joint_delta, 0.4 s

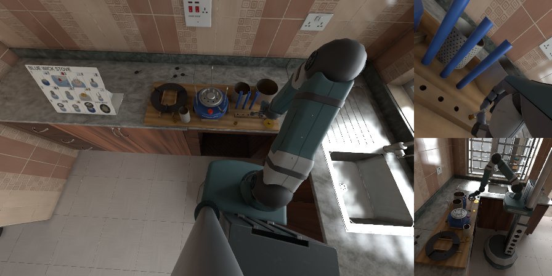R joints 7 42 125 -28 -6, 551 -52 73, 5 -7 -100, 100 -5 6, 0, tips 17 34 106, 19 55 108, 7 43 72. Torso joints 784. Base. Head 12 67. Camera -2 185 831, 38 8 -92, 20 -98 0

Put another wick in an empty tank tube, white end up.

R446391581527502500t500502500i500498499m500500497 B500500500
